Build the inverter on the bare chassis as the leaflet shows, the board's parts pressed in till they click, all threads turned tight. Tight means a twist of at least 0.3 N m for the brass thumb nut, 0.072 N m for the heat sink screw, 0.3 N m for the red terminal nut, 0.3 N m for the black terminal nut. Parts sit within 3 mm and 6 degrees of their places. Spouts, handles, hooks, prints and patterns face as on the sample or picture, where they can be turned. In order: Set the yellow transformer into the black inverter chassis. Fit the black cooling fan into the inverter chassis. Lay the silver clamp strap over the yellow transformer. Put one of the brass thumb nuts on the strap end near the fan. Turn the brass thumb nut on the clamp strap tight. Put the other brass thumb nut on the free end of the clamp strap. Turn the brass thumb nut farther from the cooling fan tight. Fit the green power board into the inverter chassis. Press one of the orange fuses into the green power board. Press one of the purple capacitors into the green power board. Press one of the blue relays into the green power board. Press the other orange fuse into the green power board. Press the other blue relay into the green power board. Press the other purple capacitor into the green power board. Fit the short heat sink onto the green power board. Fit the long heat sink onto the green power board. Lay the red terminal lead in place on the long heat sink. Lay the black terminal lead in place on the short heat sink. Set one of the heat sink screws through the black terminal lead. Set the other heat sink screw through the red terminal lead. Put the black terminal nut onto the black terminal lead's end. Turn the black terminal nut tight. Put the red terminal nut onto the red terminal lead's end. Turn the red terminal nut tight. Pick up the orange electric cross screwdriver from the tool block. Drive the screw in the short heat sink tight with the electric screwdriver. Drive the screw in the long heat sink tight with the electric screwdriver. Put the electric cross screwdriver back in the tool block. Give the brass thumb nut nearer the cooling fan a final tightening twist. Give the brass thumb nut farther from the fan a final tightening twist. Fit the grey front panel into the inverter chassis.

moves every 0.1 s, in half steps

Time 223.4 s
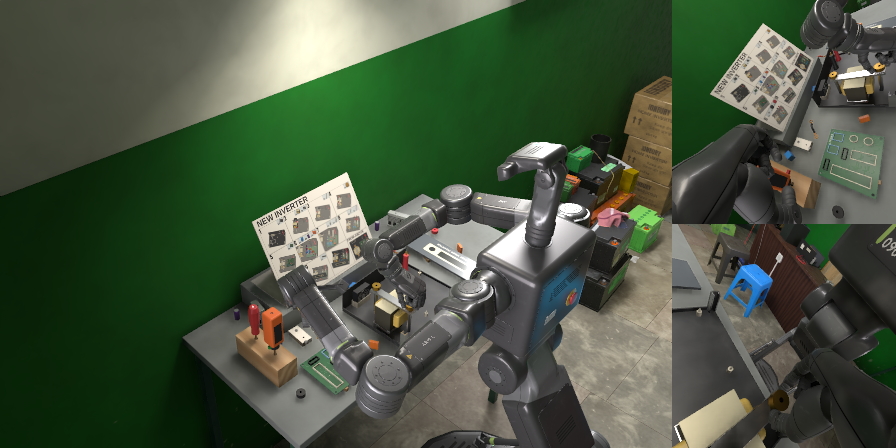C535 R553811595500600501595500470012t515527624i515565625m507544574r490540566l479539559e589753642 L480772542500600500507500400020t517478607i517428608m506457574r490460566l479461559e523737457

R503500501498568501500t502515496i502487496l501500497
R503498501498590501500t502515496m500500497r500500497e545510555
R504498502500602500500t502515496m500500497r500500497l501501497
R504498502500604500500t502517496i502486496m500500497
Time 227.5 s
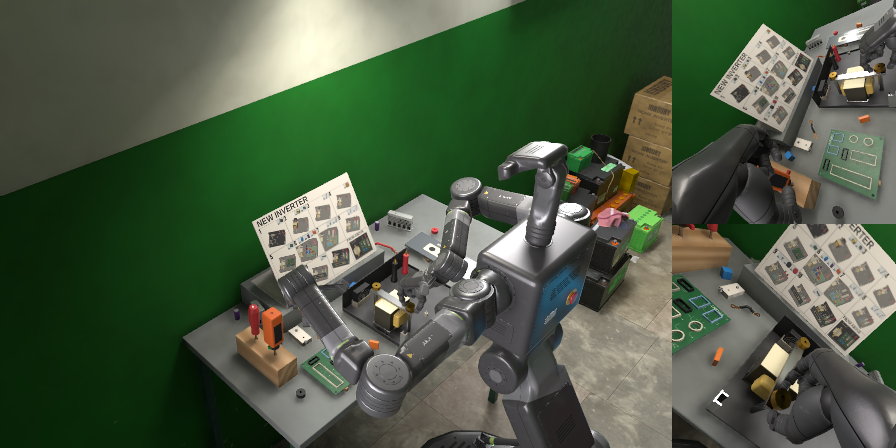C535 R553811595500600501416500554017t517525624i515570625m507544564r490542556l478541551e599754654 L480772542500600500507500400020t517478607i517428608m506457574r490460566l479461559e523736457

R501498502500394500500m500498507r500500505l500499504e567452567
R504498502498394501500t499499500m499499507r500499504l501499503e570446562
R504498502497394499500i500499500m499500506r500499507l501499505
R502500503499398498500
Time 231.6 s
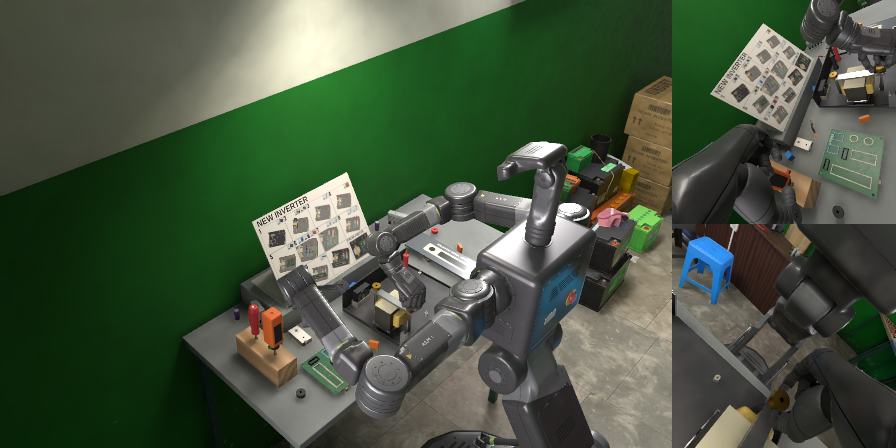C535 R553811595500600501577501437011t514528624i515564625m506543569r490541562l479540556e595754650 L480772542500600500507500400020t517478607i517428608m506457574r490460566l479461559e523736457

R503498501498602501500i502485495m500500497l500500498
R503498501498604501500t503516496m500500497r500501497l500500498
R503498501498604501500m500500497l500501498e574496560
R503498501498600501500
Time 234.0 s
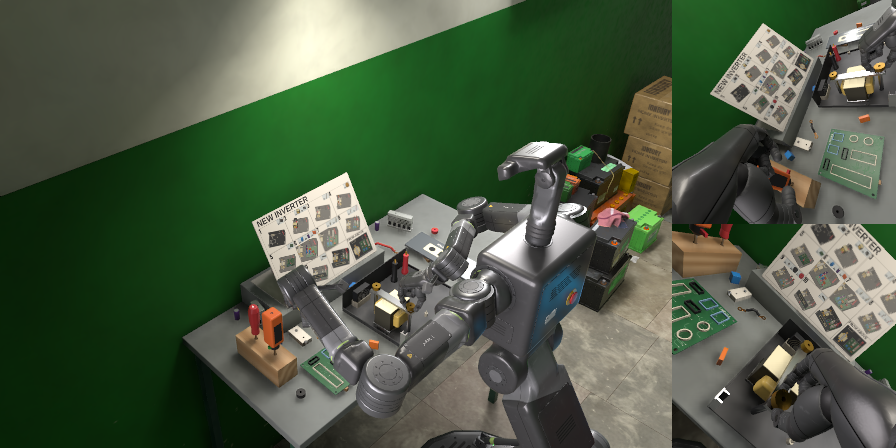C535 R553812595500600499423501564010t513530624i515565625m506545563r490543556l478542551e604770653 L480772542500600500507500400020t517478607i517428608m506457574r490460566l479461559e523737457

R503498501500496500500e501500502
R504498502e537524524
Ri502485495
Rt499513496i502485496
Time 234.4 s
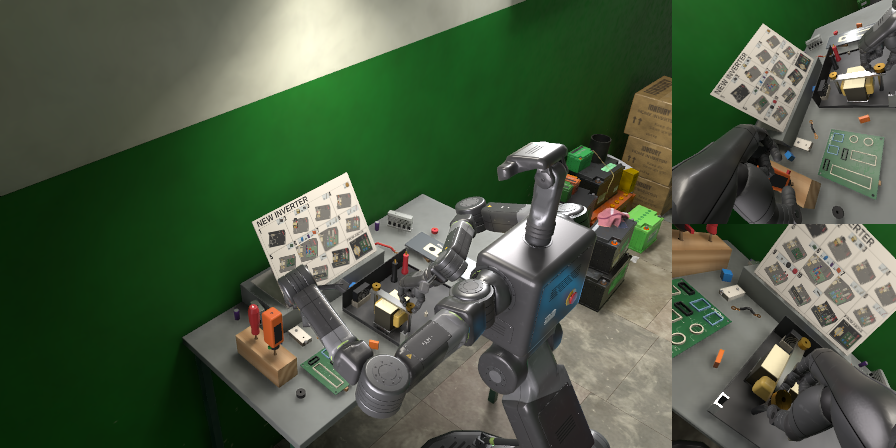C535 R553812595499600498422501562010t520530624i515564625m506545563r490543556l478542551e605770653 L480772543500600500507500400020t517478607i517428608m506457574r490460566l479461559e523737457

hold
Rt498511497i502486496
R504498502t499505499i501494499
R503496505500498500500t500499500i500501500
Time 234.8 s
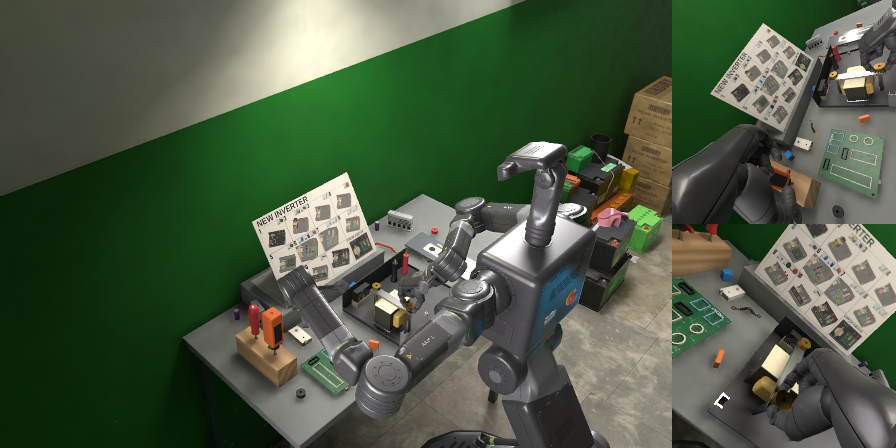C535 R553812595499600498422501562010t519530624i515564625m506545563r490543556l478542551e605770653 L480772542500600500507500400020t517478607i517428608m506457574r490460566l479461559e523737457

R503496505502490499500t500499500
R502496506506482498500t500498500i500502500
R500496504506452498500t500498500i500502500
R499498503502416499500i500502500e548456557
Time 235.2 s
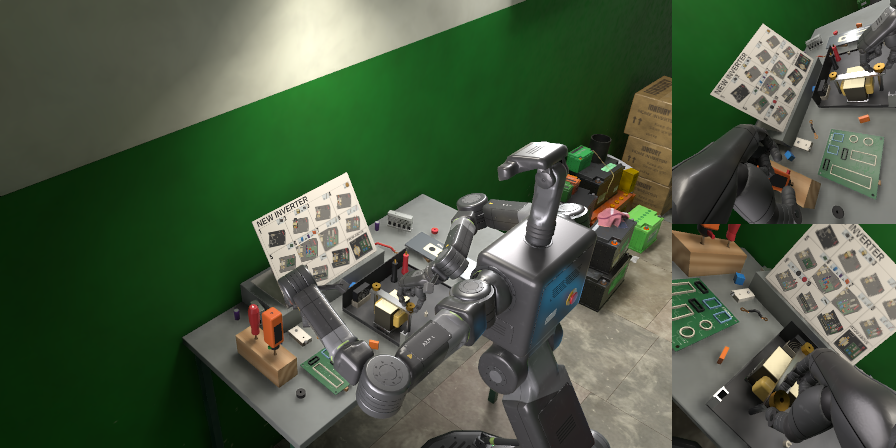C535 R553811596500600501412500547014t520527624i515567626m506545563r490543556l478542551e607767657 L480772542500600500507500400020t517478607i517428608m506457574r490460566l479461559e523737457

R502498503499396498500t500499500
R504498502499390498500
R503498501498404501500e545448540
R500496500498426501500t498499500m500499503r500499502l500499502
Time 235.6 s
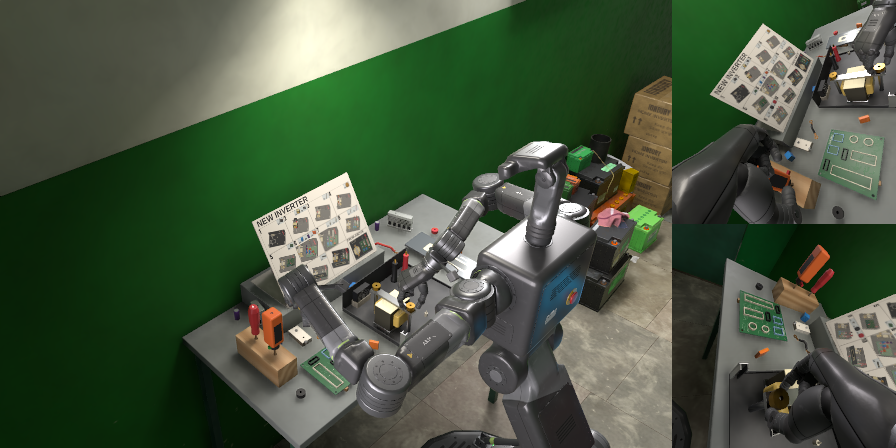C535 R553811596501600501402502482016t520526624i515568625m506545563r490543556l478542551e619756669 L480772543500600500507500400020t517478607i517428608m506457574r490460566l479461559e523737457

R500498500498456501500t497498500i500501500m500498507r501497504
R500498500498482501500t496498500m500498507r500498506l501498506
Ri500501500m500500506r500499504l501499503
Rt498499500m500500505l501498504
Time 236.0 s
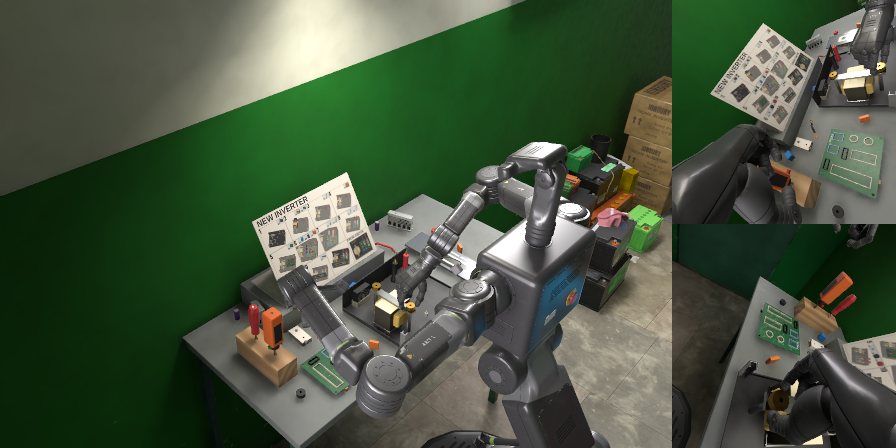C535 R553811596500600501410501456017t516524624i515569626m506543570r490540562l478540556e621752670 L480772542500600500507500400020t517478607i517428608m506457574r490460566l479461559e523737457

R501498502t499501500i500498500m500501504r500500504l501499504
Rt499505500i500494500m500500503r500500504
Rl500500502
Ri500494500
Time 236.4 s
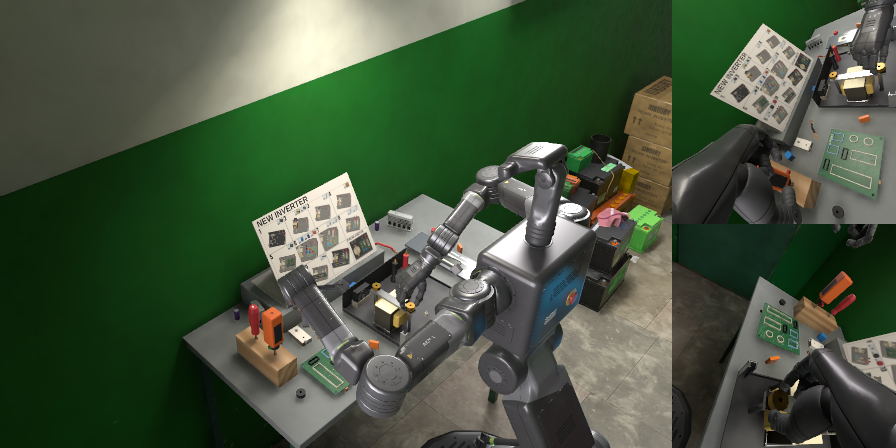C535 R553811596500600501410501456013t515527624i515566626m507543574r490540566l479539559e621752670 L480772542500600500507500400020t517478607i517428608m506457574r490460566l479461559e523737457

Ri500497499
Rt501520494i503480493m500500498r500500499l500500499
Rt504536485i507465483m500500497r500500497l501500497
Rt505544477i509458475m500500497
Rm500500497r500500497l501501497
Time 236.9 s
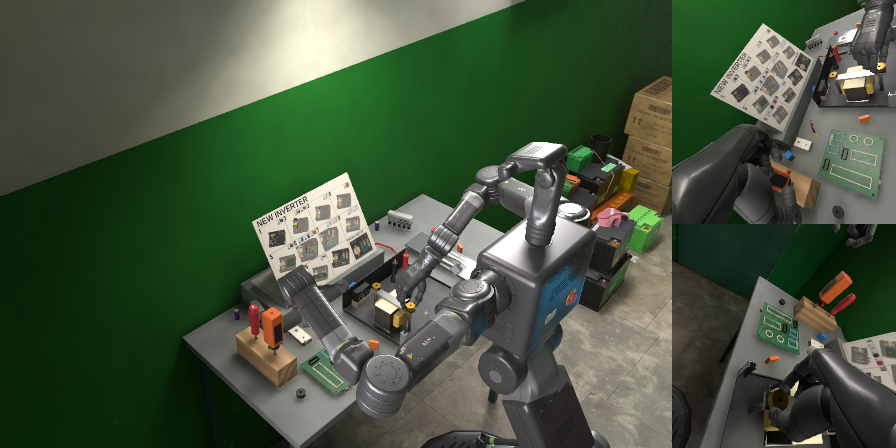C535 R553811596500600501410501456009t516529624i515563625m507543572r490540563l479539557e621753670 L480772542500600500507500400020t517478607i517428608m506457574r490460566l479461559e523737457

R503498501t504544477i509458475m500500497r500500497l501501497
Rm500500497
Rt504542477m500500497r500500497l500500498
hold
Rm500500497r500501497l500500498
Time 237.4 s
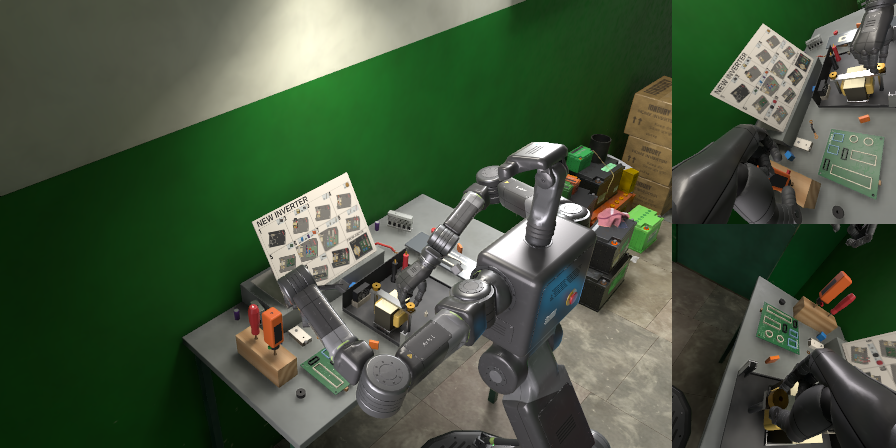C535 R553811596500600501410501457008t516530624i515563625m507544567r490540559l479540554e621753670 L480772542500600500507500400020t517478607i517428608m506457574r490460566l479461559e523737457

R500498500500516500500
R500498500500540500500t504542478i509457474m500500497r500501498l500501498
R500498500500554500500
R500498500500558500500
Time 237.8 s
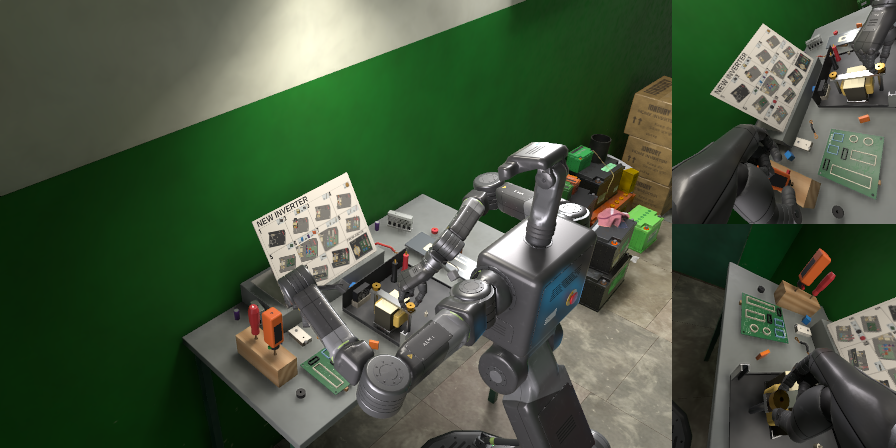C535 R553811596501600500401501485008t511531623i516563625m507544564r490541557l478541551e619757668 L480772542500600500507500400020t517478607i517428608m506457574r490460566l479461559e523737457

R499498503501542502500t509542478m500501499r500501499l500501499
R500496504501518502500
R500496504t514542478m500501499r500502499
hold
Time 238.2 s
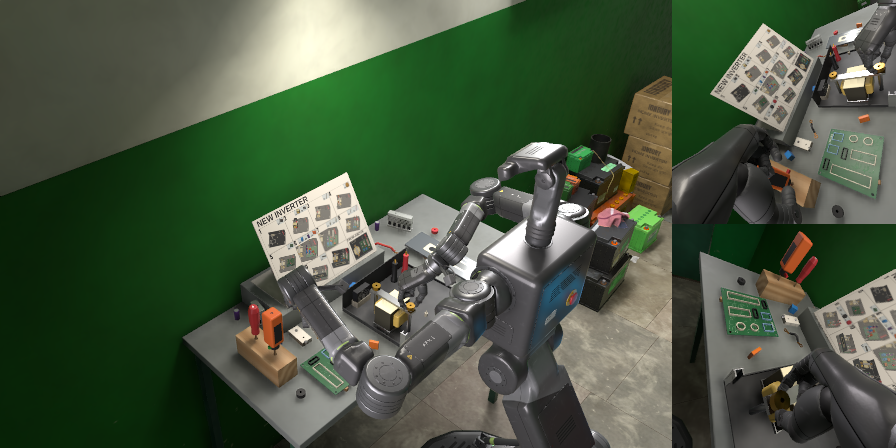C535 R553811595500600500400500498008t508531623i517562625m507545563r490543556l478542551e617761666 L480772542500600500507500400020t517478607i517428608m506457574r490460566l479461559e523737457

Rt516542477i508458475
R500498504500512500500
R500498504500530500500e478504484
R499498503502540499500
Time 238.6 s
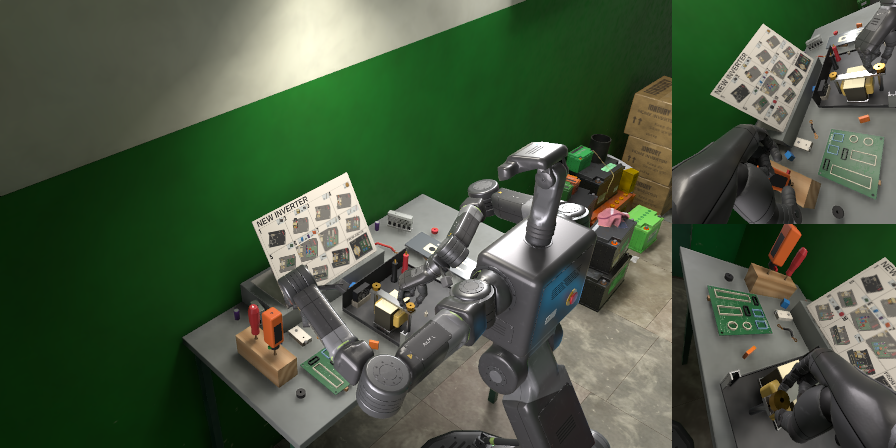C535 R553811596500600500401500512008t508531623i517562625m507545563r490543556l478542551e615761665 L480772542500600500507500400020t517478607i517428608m506457574r490460566l479461559e523737457

R500498504502542499500
R502496503500530500500t518542477i508459476r499500500
R502496503500514500500
Rt520542476
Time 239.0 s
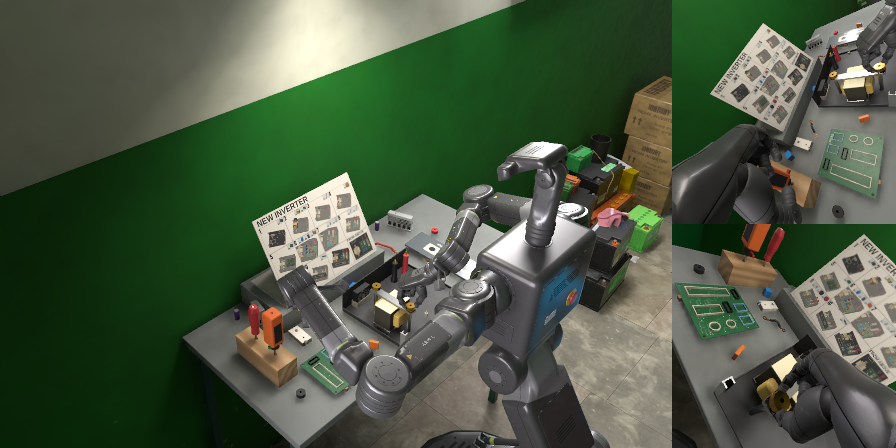C535 R553811595500600500404500529007t506531623i517562625m507545563r490543556l478542551e611764661 L480772542500600500507500400020t517478607i517428608m506457574r490460566l479461559e523737457

hold
Rt521543476
R502498503502514499500
R502498503502532499500
